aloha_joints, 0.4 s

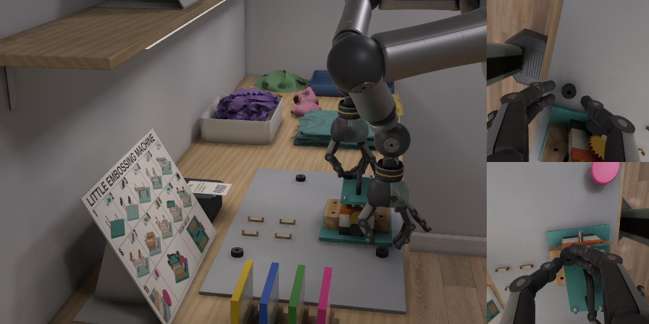R joints 89 19 -110 111 -72 -8 2, 416 -58 131, -1 -1 -100, -100 2 1, 18, tips 0 -16 144, 23 12 145, 0 19 147, -23 78 145. L joints 84 28 -126 124 -59 -26 14, 318 134 53, 1 0 -100, 97 23 1, 40, tips 0 30 145, 23 -28 147, 0 -28 147, -23 -103 129. Torso joints 878. Base. Camera 337 1568 765, 19 -92 -35, -98 -21 -1
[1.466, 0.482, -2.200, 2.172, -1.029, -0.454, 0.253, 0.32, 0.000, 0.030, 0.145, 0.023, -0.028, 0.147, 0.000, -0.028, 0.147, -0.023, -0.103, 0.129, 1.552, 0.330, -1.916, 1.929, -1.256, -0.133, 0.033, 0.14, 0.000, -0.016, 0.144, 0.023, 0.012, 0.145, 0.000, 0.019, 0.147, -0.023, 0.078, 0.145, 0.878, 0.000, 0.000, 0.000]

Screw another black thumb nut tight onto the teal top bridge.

[1.453, 0.485, -2.206, 2.155, -1.016, -0.461, 0.231, 0.32, 0.000, 0.030, 0.145, 0.023, -0.028, 0.147, 0.000, -0.028, 0.146, -0.023, -0.102, 0.129, 1.551, 0.331, -1.914, 1.930, -1.256, -0.133, 0.045, 0.03, 0.000, -0.015, 0.144, 0.023, 0.011, 0.145, 0.000, 0.018, 0.147, -0.023, 0.078, 0.145, 0.878, 0.000, 0.000, 0.000]
